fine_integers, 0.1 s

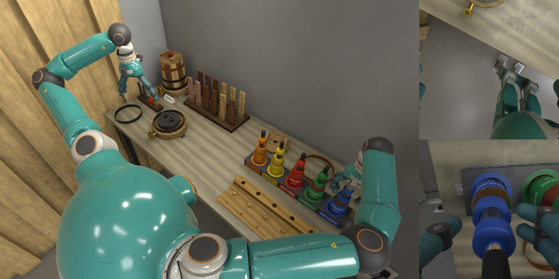R 575 -378 969, 0 0 -100, 1 100 0, 54, tips 0 -36 145, 12 35 146, -12 35 146. L 306 399 1173, 0 0 -100, 42 -91 0, 126, tips 0 75 145, 12 -74 147, -12 -74 147. Base. Camera -46 -370 1726, 47 51 -72, 70 -72 -5
57458,-37842,96882,-138,-31410,-72,5408,0,-3616,14550,1152,3475,14650,-1151,3529,14649,30578,39853,117282,30630,6758,3,12610,0,7514,14544,1151,-7404,14655,-1152,-7404,14655,0,0,0

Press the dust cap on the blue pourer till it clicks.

57457,-37836,95336,-124,-31416,-88,5452,0,-3650,14543,1152,3484,14651,-1151,3540,14642,30574,39854,117261,30634,6757,-6,12610,0,7514,14544,1151,-7404,14655,-1151,-7404,14655,-5,0,1
